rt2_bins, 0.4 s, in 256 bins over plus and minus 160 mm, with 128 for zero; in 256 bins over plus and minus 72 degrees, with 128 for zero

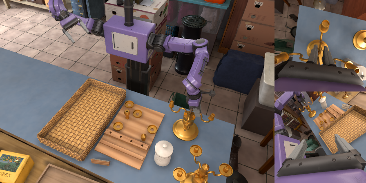R 400 -152 434, 17 74 -66, 88 -41 -24, 94. L 473 615 190, 0 35 -94, 100 0 0, 21. Base. Camera 1272 596 1101, -64 -28 -72, -40 92 1

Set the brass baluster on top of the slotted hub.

0 128 128 128 128 128 128 0 130 103 192 130 128 118 199 128 128 128
